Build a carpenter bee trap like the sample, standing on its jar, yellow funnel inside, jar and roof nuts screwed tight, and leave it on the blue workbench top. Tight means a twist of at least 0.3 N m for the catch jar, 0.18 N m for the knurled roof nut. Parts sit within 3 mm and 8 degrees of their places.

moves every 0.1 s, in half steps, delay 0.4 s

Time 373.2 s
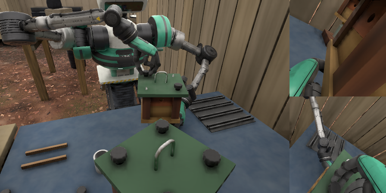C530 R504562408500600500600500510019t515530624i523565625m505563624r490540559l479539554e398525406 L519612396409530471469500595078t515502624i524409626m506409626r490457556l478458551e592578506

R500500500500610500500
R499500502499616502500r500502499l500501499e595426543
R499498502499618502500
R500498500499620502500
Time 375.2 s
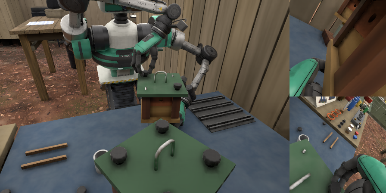C530 R504563408500600500408500461019t514529624i523565625m505563625r490543556l478542551e445499423 L519612396409530470469500595078t515502624i524409626m506409626r490457556l478458551e592578506

R498498499498386499500t500497500i500503500m500503500
R500498500499384497500e400510471
R500500500501384498500m500502500r500499502l500499501
R501500498500382500500r500498506l501498505e391540466
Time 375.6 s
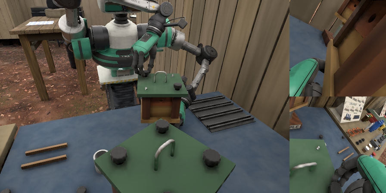C530 R504563408500600500436500423024t514527624i524567625m505565625r490543556l478542551e439496424 L519612396409530470469500595078t515502624i524409626m506409626r490457556l478458551e592578506

R501500498498382499500m501502500r500498504l500498504
R503498499501384498500r500497504l501499506
R501500498501388498500r500498504e423574472
R501500496501392498500l501500504
